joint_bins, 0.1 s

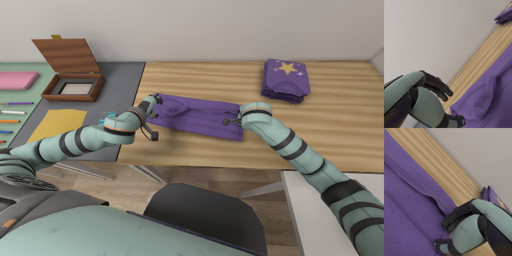R joints 43 27 -45 110 47 -110 94, 493 -72 20, 0 0 -100, 100 1 0, 22, tips 13 22 105, 18 57 106, 3 57 105. L joints 12 63 -29 144 20 -83 93, 425 245 97, 42 0 -91, -91 0 -42, 36, tips 13 -15 104, 17 -64 105, 3 -64 105. Torso joints 214. Base. Head 15 52. Camera 145 20 537, 45 16 -88, 25 -97 -4

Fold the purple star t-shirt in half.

128 128 128 128 128 127 128 71 128 128 128 128 128 128 128 128 128 128 128 128 128 128 128 128 114 128 128 128 128 128 128 128 128 128 128 128 128 128 128 128
